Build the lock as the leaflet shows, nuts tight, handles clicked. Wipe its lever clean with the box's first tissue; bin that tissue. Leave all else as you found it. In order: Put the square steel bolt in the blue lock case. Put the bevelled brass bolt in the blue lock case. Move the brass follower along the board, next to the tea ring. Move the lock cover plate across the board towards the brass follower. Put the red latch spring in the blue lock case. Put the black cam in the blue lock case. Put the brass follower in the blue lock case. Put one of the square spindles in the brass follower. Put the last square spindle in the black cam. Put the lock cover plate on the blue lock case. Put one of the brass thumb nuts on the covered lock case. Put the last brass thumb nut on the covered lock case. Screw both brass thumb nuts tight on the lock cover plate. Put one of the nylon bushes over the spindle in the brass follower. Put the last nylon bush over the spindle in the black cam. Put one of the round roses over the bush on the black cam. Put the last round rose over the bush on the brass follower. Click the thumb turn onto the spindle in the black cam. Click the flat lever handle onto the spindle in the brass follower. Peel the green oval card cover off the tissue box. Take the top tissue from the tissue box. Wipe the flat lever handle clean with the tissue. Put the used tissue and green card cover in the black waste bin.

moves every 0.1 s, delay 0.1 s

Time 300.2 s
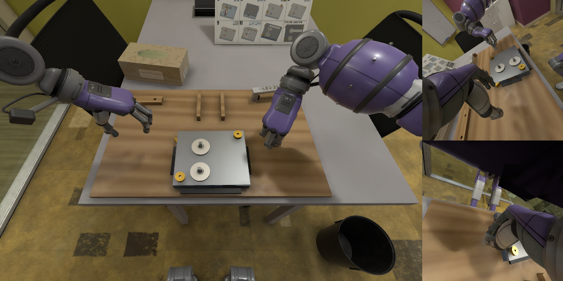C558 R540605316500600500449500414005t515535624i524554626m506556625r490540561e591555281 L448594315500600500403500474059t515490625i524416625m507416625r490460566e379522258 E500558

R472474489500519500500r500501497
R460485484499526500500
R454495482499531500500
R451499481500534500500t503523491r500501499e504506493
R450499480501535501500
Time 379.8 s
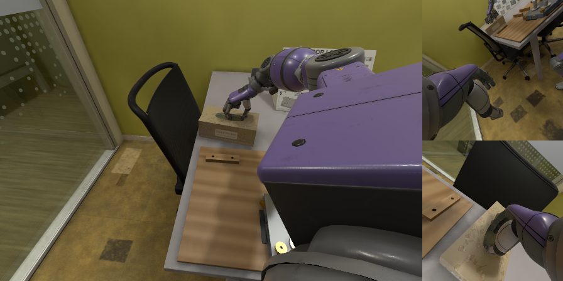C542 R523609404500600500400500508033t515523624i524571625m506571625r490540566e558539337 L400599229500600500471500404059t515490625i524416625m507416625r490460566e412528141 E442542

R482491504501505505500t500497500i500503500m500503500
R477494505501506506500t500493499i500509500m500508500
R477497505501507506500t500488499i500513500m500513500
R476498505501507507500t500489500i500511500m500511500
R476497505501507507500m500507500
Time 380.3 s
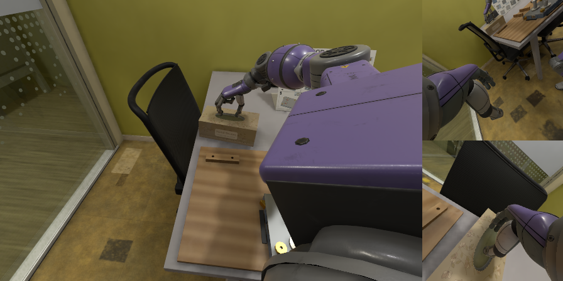C542 R514605406492600502402492517051t515514624i524580625m506580625r490540566e559538337 L400599229500600500471500404059t515490625i524416625m507416625r490460566e412528141 E442542

R475497505502507506500
R476498505502507506500i500501500
R480498504501505506500
R486498503501504504500
R492499502
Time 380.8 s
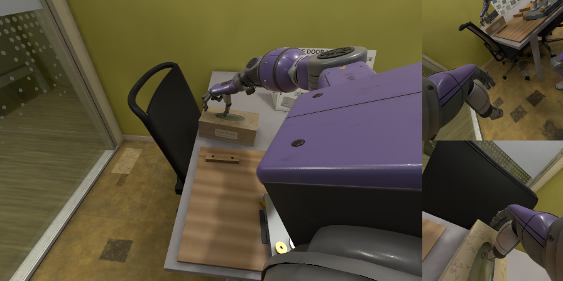C542 R501604409481598506406480528064t515507625i524586625m506586625r490540566e558538337 L400599229500600500471500404059t515490625i524416625m507416625r490460566e412528141 E442542

hold
hold
hold
R501502500
R500505500
R500507499
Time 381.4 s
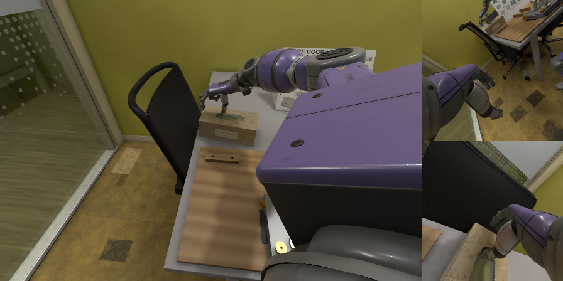C542 R499604409480598507407479530064t515507625i524586625m506586625r490540566e558539337 L400599229500600500471500404059t515490625i524416625m507416625r490460566e412528141 E442542

R500508500
R500507500
R501506500
R505503501
R509501502
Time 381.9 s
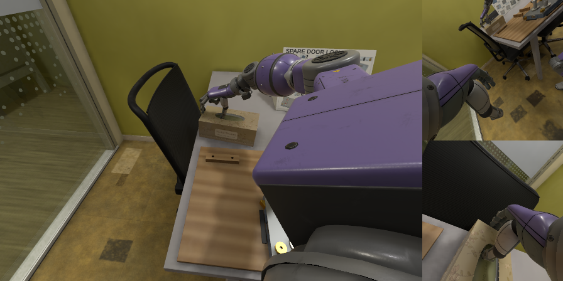C542 R499607409480598507407479530064t515507625i524586625m506586625r490540566e557540337 L400599229500600500471500404059t515490625i524416625m507416625r490460566e412528141 E442542

R513500503
R514500503
R514501503
R514501503
R515500503
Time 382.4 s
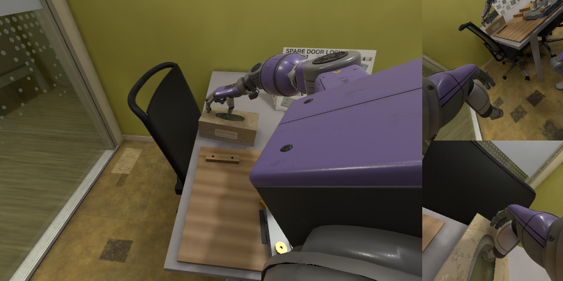C542 R506607410480598507407479530064t515508625i524586625m506586625r490540566e557540337 L400599229500600500471500404059t515490625i524416625m507416625r490460566e412528141 E442542

R515500503
R514500503t500498499
R512499503
R507493501
R502488498499501498500t500504500i500497500m500497500
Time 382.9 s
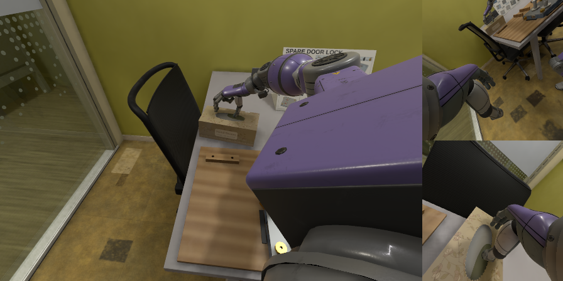C542 R514607412480598507407479530065t515507624i524586625m506586625r490540566e558541337 L400599229500600500471500404059t515490625i524416625m507416625r490460566e412528141 E442542

R500491492496505492500t500507501i500495500m500495500
R500497487494508486500t500507501i500495500m500495500
R500499488496508487500t500505500i500495500m500495500
R500500492497506491500t500504500i500496500m500495500
R500500496498503496500t500504500m500497500
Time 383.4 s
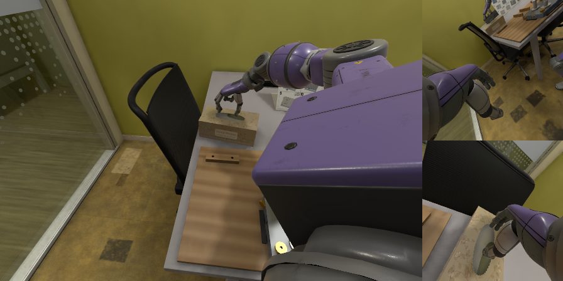C542 R515604408496600502408496540052t515514625i524580625m506581625r490540566e564534335 L400599229500600500471500404059t515490625i524416625m507416625r490460566e412528141 E442542

Rt501518497i499491499m500491498r500500498
Rt500503500i500498500m500498500r499500500
Rt500496500i500501500m500502500r500500501
Rt499491501m500504501r500500501
Ri500502500
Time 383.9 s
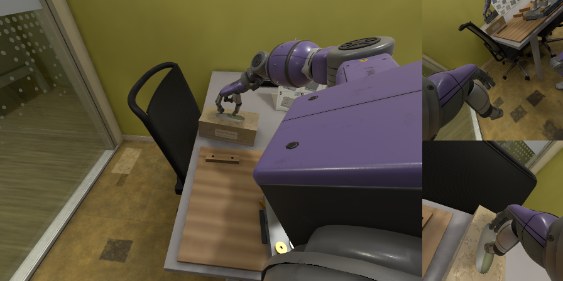C542 R515604406500600500409500542039t515521624i523575625m506575625r490540566e565534334 L400599229500600500471500404059t515490625i524416625m507416625r490460566e412528141 E442542

R500501500
R500505500
R500510500
R500511500
R500510500
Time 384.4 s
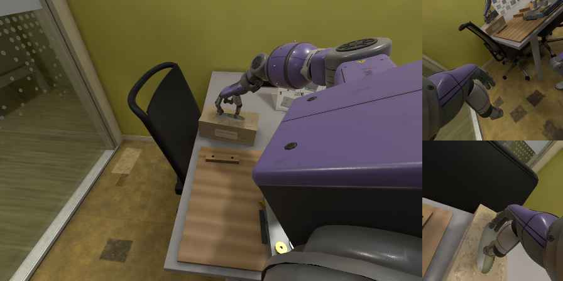C542 R515606406500600500409500542046t515517624i523577625m506577625r490540566e564534335 L400599229500600500471500404059t515490625i524416625m507416625r490460566e412528141 E442542

R500508500
R500506500
R500503500
hold
hold
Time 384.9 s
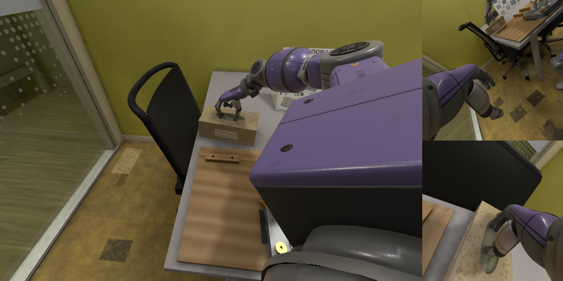C542 R515610406500600500409500542046t515517624i523577625m506577625r490540566e563536335 L400599229500600500471500404059t515490625i524416625m507416625r490460566e412528141 E442542

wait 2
R500500500
R500499500t500499500
hold
R500500500
R500501500t500503500i500498500m500497500
Rt500509500i500492500m500492500
Rt500506500i500494500m500495500
Rt501509499m500496499r500500499
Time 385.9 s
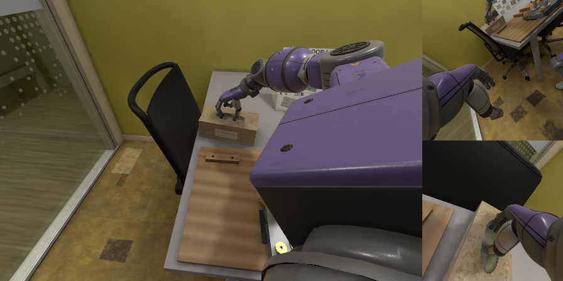C542 R515610406500600500409500542037t515521624i523572625m506572625r490540566e563536335 L400599229500600500471500404059t515490625i524416625m507416625r490460566e412528141 E442542

Rt501516497i499493499m500493498r500500497
Rt502521495i499490498m500490497
Rt501517495i499490498m500491498r500500497
Rt501511496i500492498m499493498r500500497
Rt500506498i500494499m499495499
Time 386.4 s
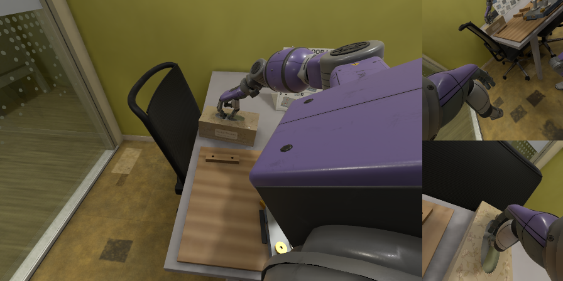C542 R515610406500600500409500542003t517543619i522561623m506561622r490540562e563536335 L400599229500600500471500404059t515490625i524416625m507416625r490460566e412528141 E442542

Rt500503500m500496500r500500497
Rt499498502i500499501m500499501
Rt499496503i500500501m500500502r500501497
Rt499495503
Rt500495502
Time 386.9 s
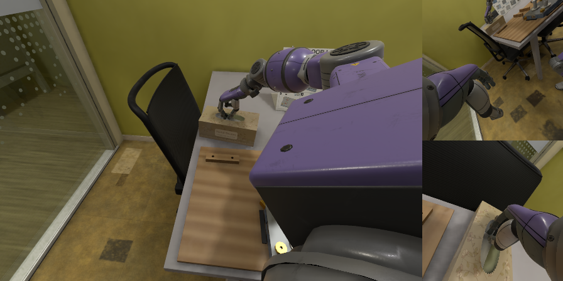C542 R515610406500600500409500542000t516543621i523558624m506558623r490541558e563536335 L400599229500600500471500404059t515490625i524416625m507416625r490460566e412528141 E442542

Ri501501501r500501500
Rt500496501m501501501r500501501
Rr500500503
Rt499497501r500499503
Ri500501500r500499503
Rr500499503
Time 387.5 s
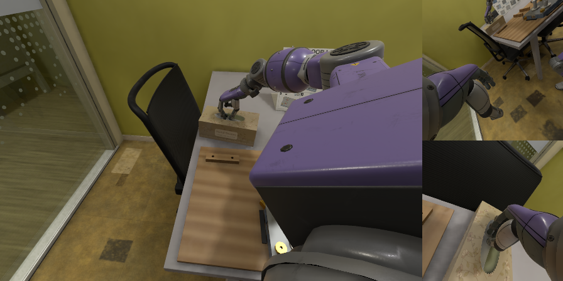C542 R515610406500600500409500542007t515537623i524558625m507558625r490541560e563536335 L400599229500600500471500404059t515490625i524416625m507416625r490460566e412528141 E442542

hold
Rt500499501m500501501r500500502
hold
Rr500500501
hold
Rr500500501
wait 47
R499497500
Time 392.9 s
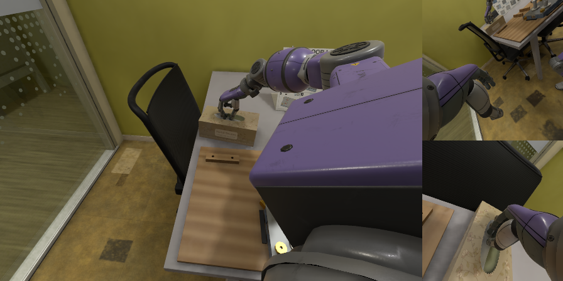C542 R515610406500600500409500542008t515536624i524559625m507559625r490541565e563536335 L400599229500600500471500404059t515490625i524416625m507416625r490460566e412528141 E442542

R499494500
R500493501
R500493501t500496500i500503501m500503500r500500502
R500495500t500490500i500508501m500508500
Rt500486500i500513500m500513500
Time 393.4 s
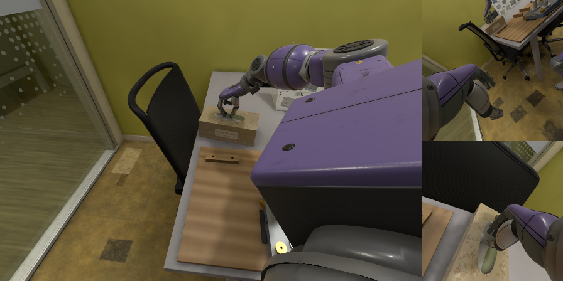C542 R515607407500600500409500542013t515533624i524561625m507561625r490541566e564535335 L400599229500600500471500404059t515490625i524416625m507416625r490460566e412528141 E442542

Rt500485500i500515500m500515500
hold
hold
hold
hold
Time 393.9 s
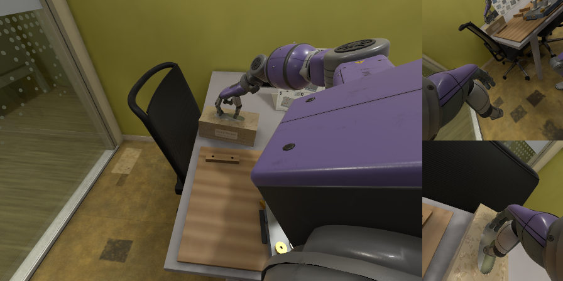C542 R515606406500600500409500542046t515517624i524577626m507577625r490541566e564535335 L400599229500600500471500404059t515490625i524416625m507416625r490460566e412528141 E442542

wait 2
R500505499
R500509498
R500508499
R500505500
hold
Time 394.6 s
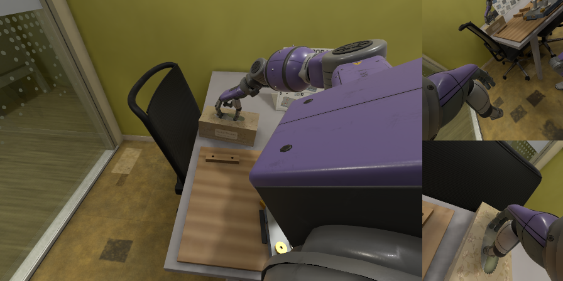C542 R515609406500600500409500542046t515517624i524577626m507577625r490541566e564535335 L400599229500600500471500404059t515490625i524416625m507416625r490460566e412528141 E442542

hold
Rt500504500i500497500m500497500
Rt500510500i500491500m500491500
Rt500502500i500497500m500497500
Rt501510498i500496499m500496499r500500498
Rt501518496i499492498m499493497r500500497
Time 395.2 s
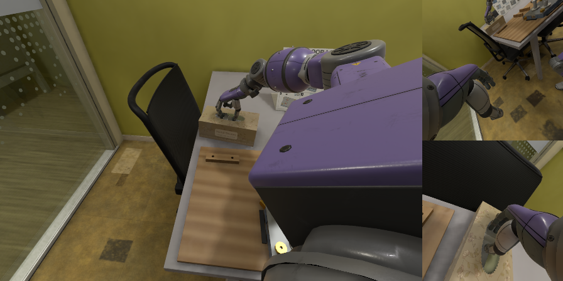C542 R515610406500600500409500542035t515522624i524572626m507572625r490541566e563535335 L400599229500600500471500404059t515490625i524416625m507416625r490460566e412528141 E442542

Rt502522494i499489498m499490497r500500497
Rm500492498r500500497
Rt501509498i500494499m500494499r500500497
Rt500505499i500495499m500495499r500500497
Rt500504499i500496499r500500497
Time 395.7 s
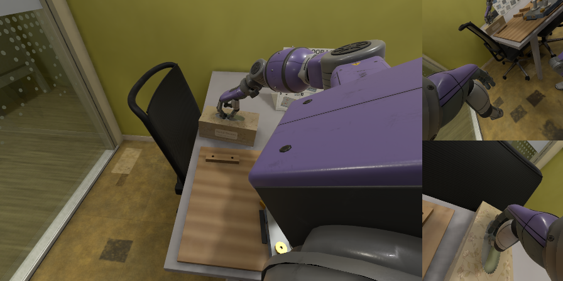C542 R515610406500600500409500542002t517544619i523561623m506561622r490541562e563535335 L400599229500600500471500404059t515490625i524416625m507416625r490460566e412528141 E442542

Rt499500501i500498500m500498501r500501497
Rt499496503i500501501m500501502r500501497
Ri500500501m500500501
Rt501505498i499496499m500496499r500501499
Rt501510496i499493498m500494498r500501499
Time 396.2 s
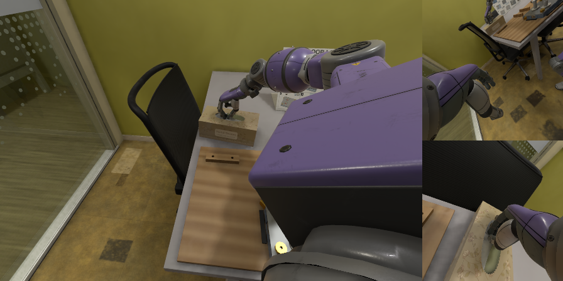C542 R515610406500600500409500542000t516544621i523559624m506559623r490542557e563535335 L400599229500600500471500404059t515490625i524416625m507416625r490460566e412528141 E442542

Rr500501499
R500498500m500497499
R500495500t501507497i500495498m500497499
R501492500
R501489501500499500500t501508497i499494498m500497499
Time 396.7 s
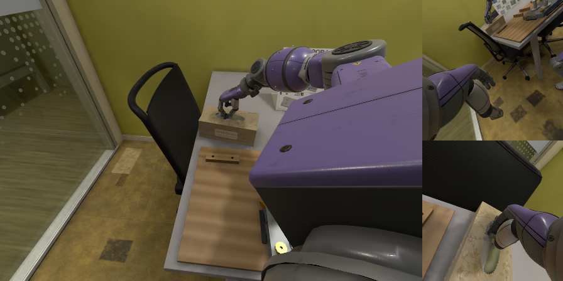C542 R515609406500600500409500542000t516548620i523556623m506554622r490543556e564535335 L400599229500600500471500404059t515490625i524416625m507416625r490460566e412528141 E442542

R501487501i499494499
R501489500t499490505i500504502m500503503r500497510
R501491500500499500500t499493505i501500502m500500503
R501495501t499496503i500498501m500499502
Rt500502501i500496501m500496501
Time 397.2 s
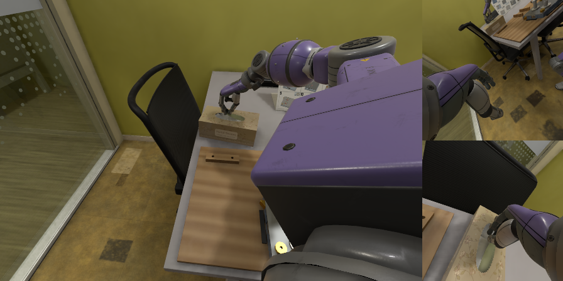C542 R515603406500600500409500541000t515542624i524558625m506556625r490540564e565533334 L400599229500600500471500404059t515490625i524416625m507416625r490460566e412528141 E442542

R500500500t500502500i500494500m500496500
Rt500505499i500497499m500498499
Rt501514495i498493497m499494497r500501498
R500501500t501515494i498494497m499494496r500500497
R499505500500502500500t501503498i500502499m500502499r500500499
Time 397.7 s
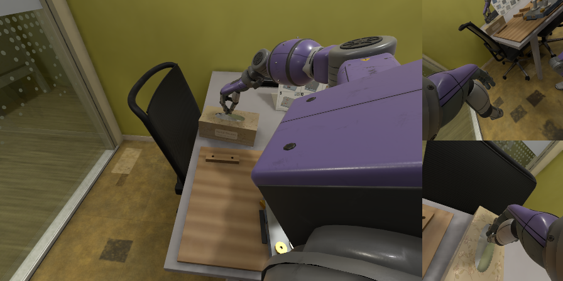C542 R515603406500600500409500541000t515544624i524552625m506552625r490540565e565533334 L400599229500600500471500404059t515490625i524416625m507416625r490460566e412528141 E442542

R498507499500504500500t500486500i501511500m501513500r500500501
R498505499t500477501i501514500m501516500r500500502
Ri500515501m500515501r500500502
hold
hold
